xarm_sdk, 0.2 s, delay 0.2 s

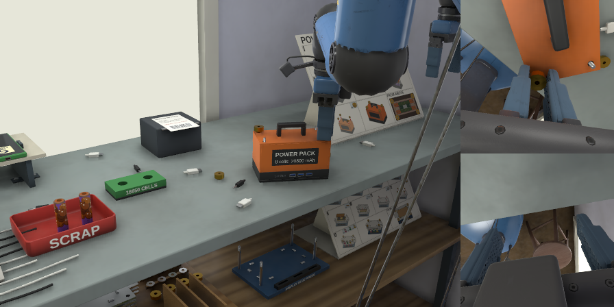R 351 -443 188, 0 0 -100, 0 -100 0, 94. L 359 -22 104, 0 0 -100, 57 -82 0, 21. Base. Camera -272 706 417, 75 -56 -36, -60 -80 0
right.set_servo_cartesian([351.5, -442.6, 188.4, 179.9, 0.0, 0.0])
right.set_gripper_position(850)
left.set_servo_cartesian([359.3, -21.9, 104.0, -179.9, 0.0, 34.8])
left.set_gripper_position(188)
base.move(0.0, 0.0, 0.0)

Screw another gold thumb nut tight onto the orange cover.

right.set_servo_cartesian([351.2, -443.0, 188.3, 180.0, 0.0, 0.0])
left.set_servo_cartesian([359.4, -21.9, 104.7, -179.9, 0.0, -19.8])
left.set_gripper_position(113)
base.move(0.1, -0.1, 0.0)
